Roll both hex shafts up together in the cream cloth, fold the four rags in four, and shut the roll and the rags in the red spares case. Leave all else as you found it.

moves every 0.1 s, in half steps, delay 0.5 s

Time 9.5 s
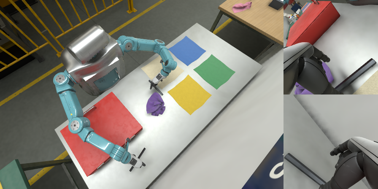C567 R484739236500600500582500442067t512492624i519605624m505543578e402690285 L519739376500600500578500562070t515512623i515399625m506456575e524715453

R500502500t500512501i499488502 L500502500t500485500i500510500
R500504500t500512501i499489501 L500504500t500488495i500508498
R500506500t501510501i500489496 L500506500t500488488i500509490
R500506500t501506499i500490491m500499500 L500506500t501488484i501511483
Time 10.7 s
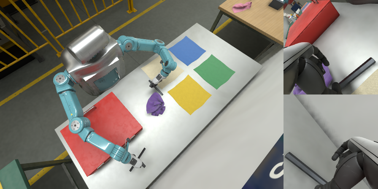C567 R484741236500600500582500442040t515506623i516578610m506543574e402691285 L519741376500600500578500562027t516482608i516424608m506456575e524716453

R500506500i500499500m501500500 L500506500t500496499i500504499m500500499
R500506500t501503500i500501501m500500501 L500506500t500499500i500501500m500500499
R500506500t501504500i500499500m500501500 L500506500t500499499i500503499
R500506500t500501500i499501500m500500501 L500506500t500500501i500499501m500500501
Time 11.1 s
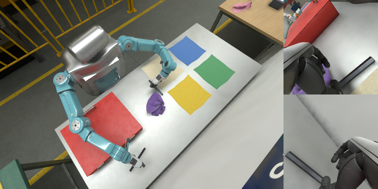C567 R484742236500600500582500442022t516520607i517569607m506543574e402692286 L519742376500600500578500562021t517479606i517429607m506456574e523716453

R500504500t500501500i500501500 L500504500
R500504500m500500501 L500504500
R500506500 L500506500i500499500
R500506500 L500506500
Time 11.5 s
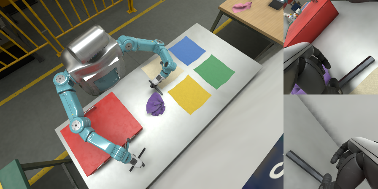C567 R484743236500600500582500442017t516523606i517567607m507543574e402692286 L519743376500600500578500562015t517475606i517433607m506457574e523716453

R500506500 L500506500
R500506500 L498506500
R500506500 L498506500
L500504500
